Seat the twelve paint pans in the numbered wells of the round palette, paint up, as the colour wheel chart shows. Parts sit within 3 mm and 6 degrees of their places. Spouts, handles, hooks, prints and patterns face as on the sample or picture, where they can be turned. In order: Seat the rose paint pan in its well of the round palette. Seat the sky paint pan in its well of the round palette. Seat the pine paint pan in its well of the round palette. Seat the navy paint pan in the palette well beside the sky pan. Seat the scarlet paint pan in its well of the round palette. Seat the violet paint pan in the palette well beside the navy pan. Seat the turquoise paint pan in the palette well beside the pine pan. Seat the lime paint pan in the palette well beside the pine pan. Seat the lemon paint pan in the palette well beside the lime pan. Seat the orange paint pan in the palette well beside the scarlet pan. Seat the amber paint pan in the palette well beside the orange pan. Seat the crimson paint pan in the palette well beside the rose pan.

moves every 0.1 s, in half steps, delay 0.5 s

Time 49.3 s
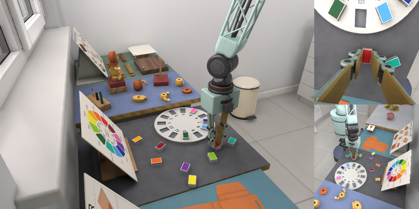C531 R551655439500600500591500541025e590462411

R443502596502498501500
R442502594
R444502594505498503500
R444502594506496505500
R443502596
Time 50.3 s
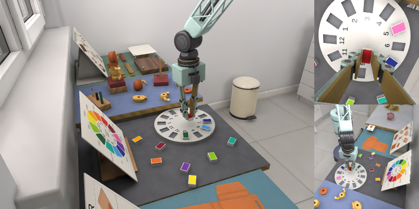C531 R526647479502600499590499544025e586477427

R482522530
R492518515
R497514505
R500508500
hold
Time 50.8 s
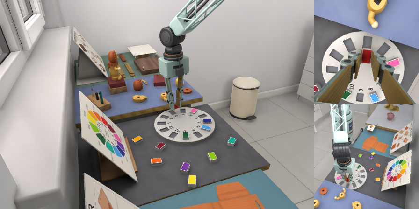C531 R512648502502600498589500546025e581496438

hold
hold
R498508501
R498518501
R500522500
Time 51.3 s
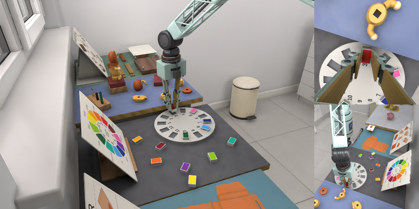C531 R509652506500600500589500546025e580500440

R500518500
R500514500
R500514500
hold
hold
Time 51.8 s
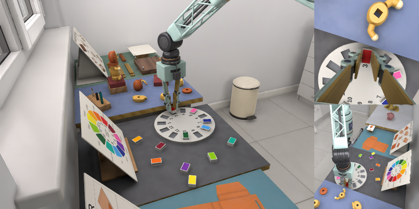C531 R509654506500600500589500546025e579501440

R500502500500500500529
hold
R500500500
R500494500
R500480500
R501468496500498500500
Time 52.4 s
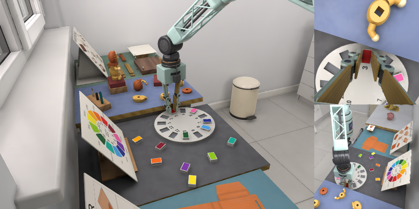C531 R509657506500600500589500546025e579503441

R503464474500492500500
R504470449500488500500
R504480422499484498500
R505488403499482498500
R506496392499482498500
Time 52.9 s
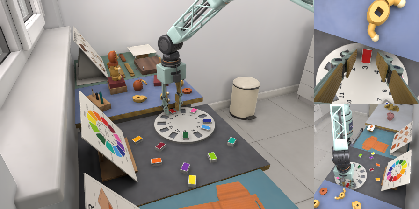C531 R509656506500600500589500546055e579502441

R508498391498482499500
R506500394498482499500
R506500394497482497500
R506498392497482497500
R506500392497482497500
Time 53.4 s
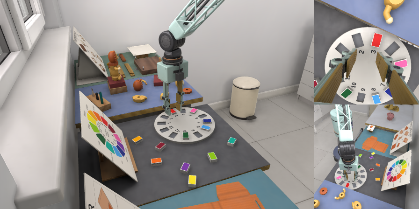C531 R510649491499600501582500557055e580489431

R506500394498482499500
R506500394496482499500
R506500394496480499500
R506500394496482499500
R506500394497482497500
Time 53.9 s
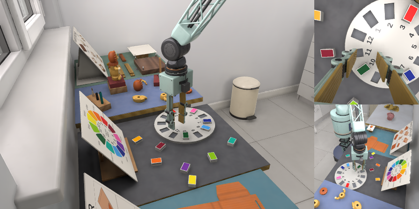C531 R513649459500600502571499571055e577475412

R507500396497482497500
R506506407498482499500
R505514424496482499500
R503518445496486499500
R501520466496490499500
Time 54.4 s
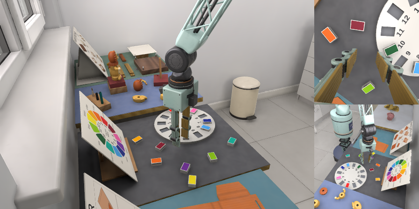C531 R515649430499600501557499582055e575467396

R500518485498494499500
R498516494
R499510498
R500504500498500501500
hold
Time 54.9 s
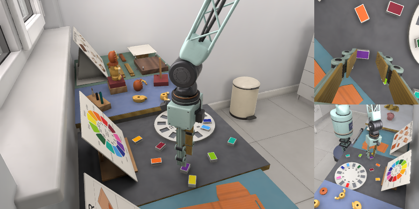C531 R516651410500600501545499589055e572466386

hold
R500510500
R500520500
R500524500
R500516500
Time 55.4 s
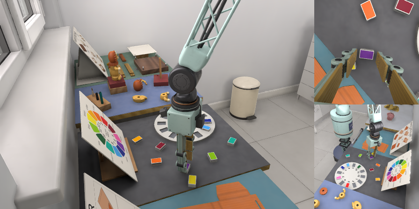C531 R516655408500600500543499590055e570468386

R500508500
hold
hold
hold
R500500500500500500477
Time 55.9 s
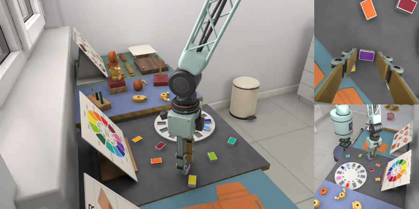C531 R516658408500600500542500591055e568470387

hold
hold
hold
hold
hold
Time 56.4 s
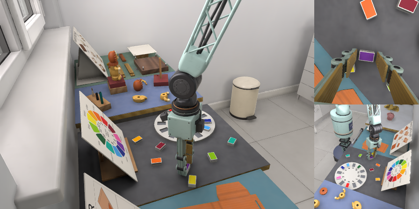C531 R516659408500600500542500591055e568471387

R501486502
R502462506500504500500
R509448524500508500500
R519450549500514500500
R528466575498518499500
R533480592499520498500
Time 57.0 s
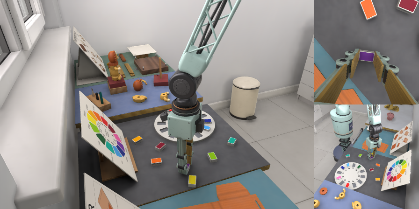C531 R516659408500600500542500591040e568471387

R536492602500520500500
R539498603502520499500
R539500605504520499500
R537502604504520499500
R537500604504520499500
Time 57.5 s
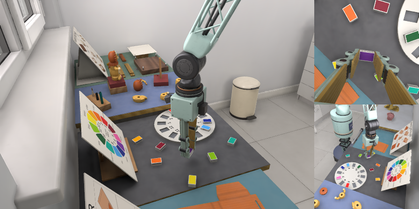C531 R520648421500600499553501585040e576464392

R539500603504518499500
R538500601504518499500
R538502601504520499500
R537500604504520499500
R537500604502520499500
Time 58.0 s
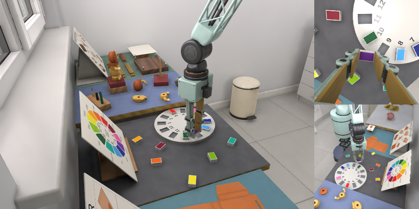C531 R530647448500600499568501574040e585465409

R535504596502520499500
R531510583504518499500
R522514562504516499500
R514516542504514499500
R507518523504508501500
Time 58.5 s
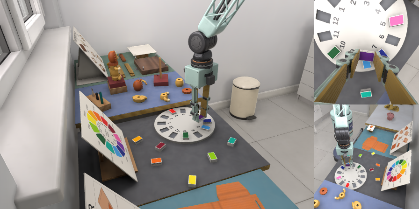C531 R541647479500600499581501559040e595471429

R503518510
R502510501502502499500
hold
hold
hold
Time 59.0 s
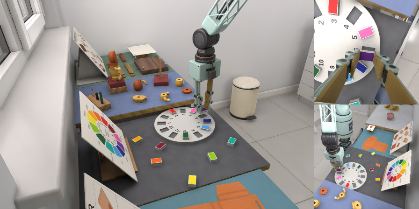C531 R547651494500600499588501547040e598477438

R498510501500498500500
R498518501
R499520502
R500516500
R500516500
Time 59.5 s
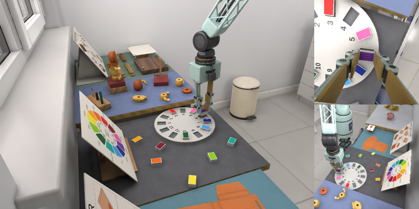C531 R547652495500600500589500546040e598477438

R500514500
hold
R500502500
hold
hold
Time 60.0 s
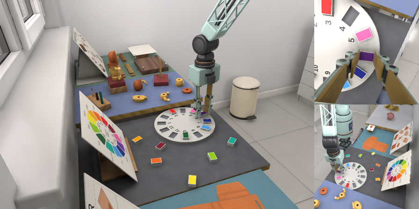C531 R547656495500600500588500547040e596480440

R500502500500500500515
hold
R500500500
R500494500
R503480495500498500500
R507466488500494500500
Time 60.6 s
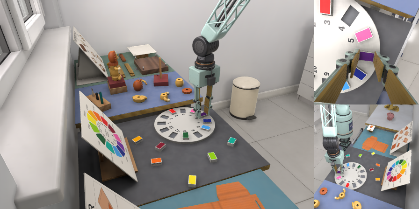C531 R547657495500600500588500547040e596481440

R515462464500486500500
R526470440500480500500
R534482417500478500500
R541490405499478498500
R543496398498478499500
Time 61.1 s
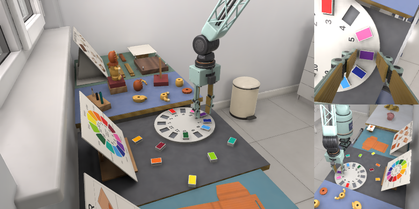C531 R547655494500600500588500548055e597480439

R545498399498478499500
R546500401497478497500
R543502400497478497500
R539506411495478497500
R532512426495478497500
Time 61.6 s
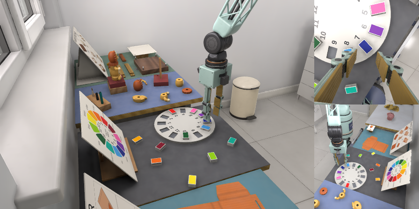C531 R555649475499600502577500563055e600467429

R521520450495482497500
R514522469497486497500
R506520486
R502514493498498499500
R502508499
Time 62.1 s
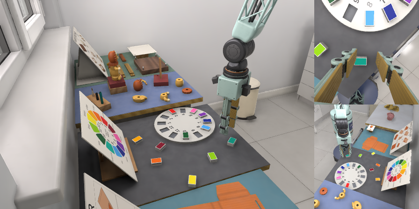C531 R567650450499600502563499578055e602457418

hold
hold
hold
R499512498
R499522498500498500500
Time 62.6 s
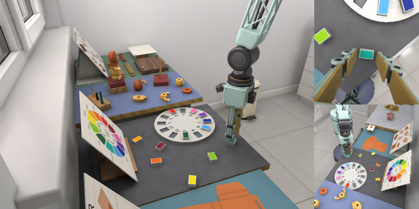C531 R570654444500600501556499583055e599458417

R500524500
R500516500
hold
R500502500
hold
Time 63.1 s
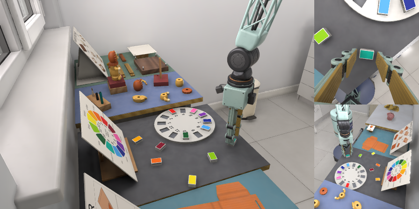C531 R570656443500600500556500583055e598459418

hold
R500500500500500500477
hold
hold
hold
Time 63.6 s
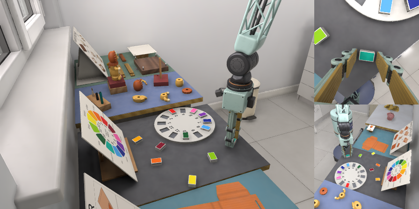C531 R570659444500600500555500583055e596462419

hold
hold
R500496500
R498476501500496500500
R494454502500490500500
R483446507500478500500
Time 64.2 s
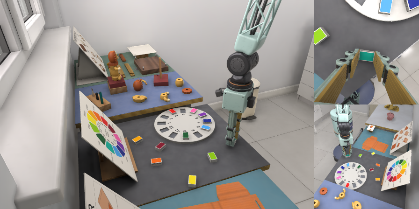C531 R570659444500600500555500583040e596462419

R472456512499468498500
R461474516498464499500
R455488517498464501500
R452496520501464502500
R452498520501466502500
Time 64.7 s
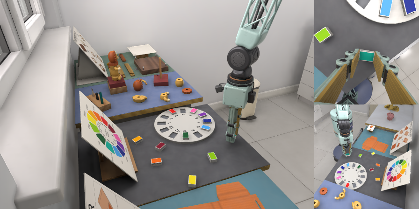C531 R568651444499600501548500588040e600456416

R452500520501464502500
R452502520501464502500
R453500518501464502500
R453500518502464501500
R454500520503464503500
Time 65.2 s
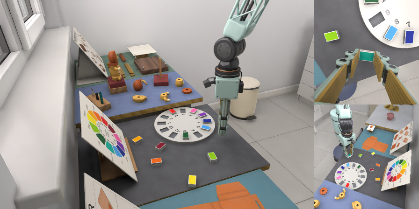C531 R556647449501600499516500599040e597458414

R454502520501466504500
R459506516501466502500
R465512515501466502500
R476516509501472502500
R485518506501478502500
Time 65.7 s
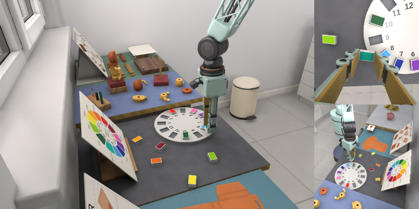C531 R545647453501600500485500599040e593462415

R492518502501488502500
R498514501
hold
hold
hold
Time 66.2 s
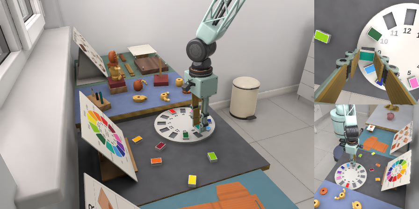C531 R536650457501600500457501590040e588467416

R500510500500498500500
R500518500
R500520500
R500516500
R500516500
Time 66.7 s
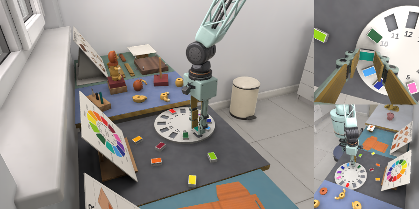C531 R535652457500600500454500589040e587469417

R500514500
R500508500
hold
hold
R500502500500500500515
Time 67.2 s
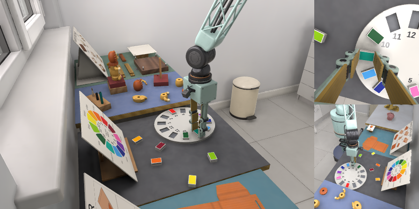C531 R535657457500600500453500588040e585472419

hold
R500500500
R500496500
R501480498500502500500
R503466489500506500500
R507462469500512500500
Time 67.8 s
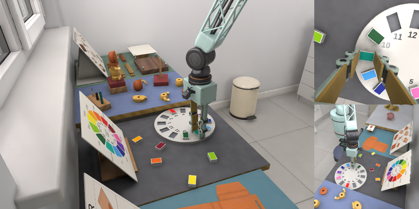C531 R535657457500600500453500588044e584473419

R511470447500516500500
R516482428500518500500
R521490417499520498500
R522496412499520498500
R520500413498518499500
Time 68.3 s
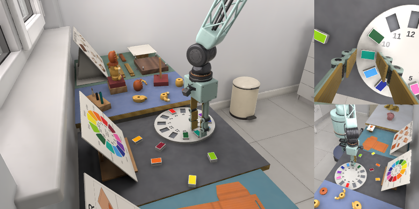C531 R536653455500600500456500590055e586470417

R519506422498518499500
R516512435498518499500
R512518455498514499500
R507520473498510499500
R503520489496506499500
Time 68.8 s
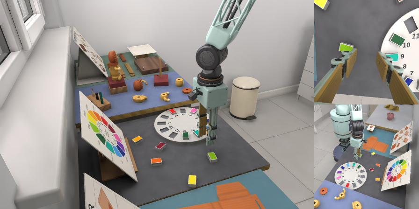C531 R541649433499600501474499597055e587459403

R501516496
R500510500
R500504500500500500500
hold
hold
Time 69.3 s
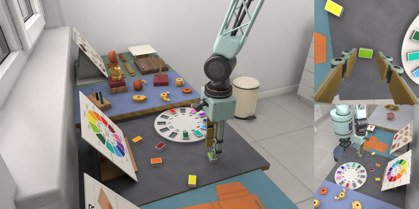C531 R544653422500600501485499599055e584459398

R500510500
R500522500
R498524501
R500516500
hold
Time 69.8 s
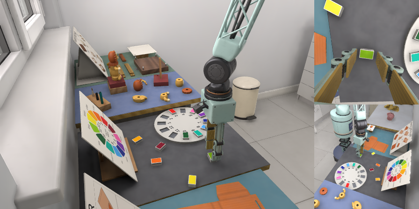C531 R544655421500600500486500599055e583461399

R500502500500502500500
hold
R500502500500500500500
hold
R500500500
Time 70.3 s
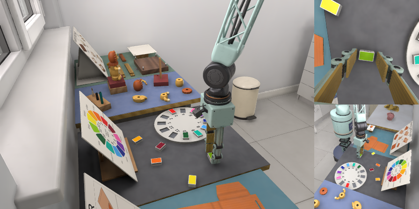C531 R544659421500600500486500599055e581464400

R500498500500500500476
hold
hold
hold
hold
